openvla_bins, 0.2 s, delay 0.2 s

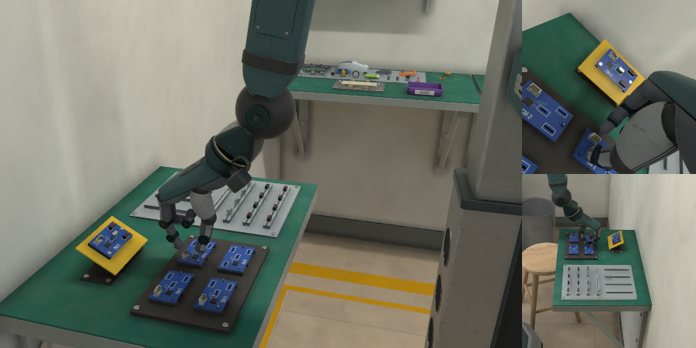R -106 100 724, 1 91 41, -96 -11 26, 9, tips 15 29 125, 15 64 126, 7 44 74. Base. Camera 427, 0 -91 -41

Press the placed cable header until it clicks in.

128 128 128 128 128 128 25 128 128 128 128 128 128 128 128 128 128 128 128
